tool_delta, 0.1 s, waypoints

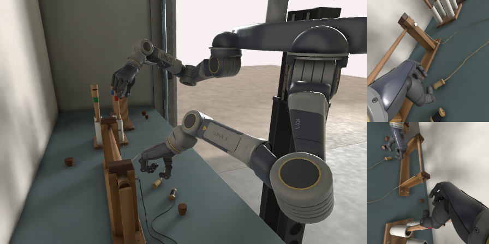R -243 225 934, -32 95 -7, -17 -13 -98, 22, tips 17 21 106, 17 73 108, 6 43 74, -10 40 66, -21 39 60. L -92 406 653, -15 99 -1, 92 14 -36, 16, tips 17 -25 107, 17 -69 108, 6 -43 74, -10 -40 66, -21 -39 60. Base. Camera 449, 0 33 94, 100 0 0

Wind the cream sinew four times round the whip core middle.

R500486499500501504501t500499499i500500500m500501499r500501500l500500500 L513502515499500497501t499501500i500499501m500499498r500500499l500500500 B500500500
